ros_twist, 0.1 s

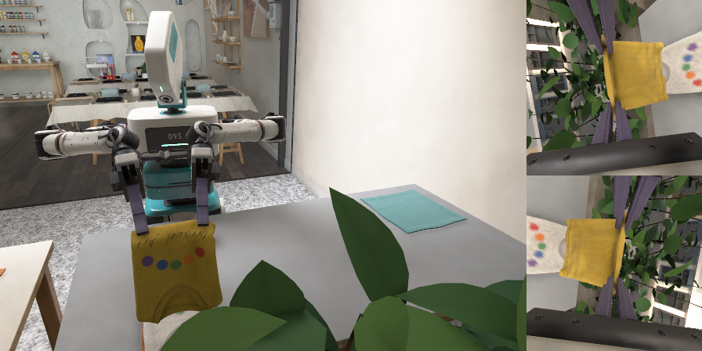R 738 -65 1084, 82 19 -54, 55 4 84, 8. L 728 63 1083, 84 -5 -54, -55 -5 -84, 7. Base. Camera 1415 45 1478, -90 20 -38, 22 98 0

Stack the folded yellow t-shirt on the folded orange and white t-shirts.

right_twist: {linear: {x: 0.157, y: 0.007, z: -0.060}, angular: {x: 0.03, y: -0.18, z: 0.04}}
right_gripper: {position: 0.008}
left_twist: {linear: {x: 0.154, y: 0.007, z: -0.060}, angular: {x: 0.06, y: -0.19, z: 0.03}}
left_gripper: {position: 0.005}
cmd_vel: {linear: {x: 0.000, y: 0.000}, angular: {z: 0.00}}
